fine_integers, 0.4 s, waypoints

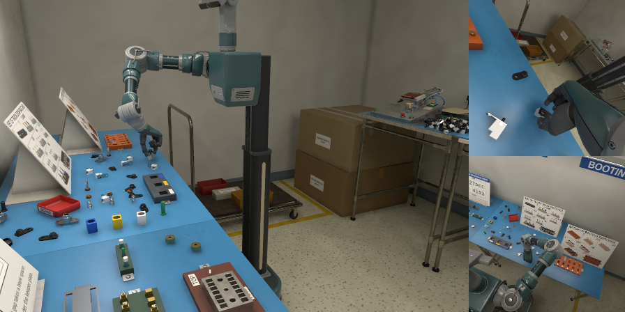R 388 -76 935, 0 0 -100, -87 -50 0, 16, tips 15 25 124, 15 69 126, 6 43 74, -10 40 66, -21 39 60. Base. Camera 652 1424 1389, -39 -87 -30, -92 40 1
38842,-7576,93514,-27205,15675,-13,1646,1526,2466,12448,1540,6912,12566,628,4313,7395,-1008,3983,6612,-2109,3925,5979,0,0,0

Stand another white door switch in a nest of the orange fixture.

38851,-7553,92742,-27195,15660,-21,1663,1537,2453,12450,1523,6837,12558,624,4308,7399,-1015,3975,6610,-2071,3931,5988,19,22,0
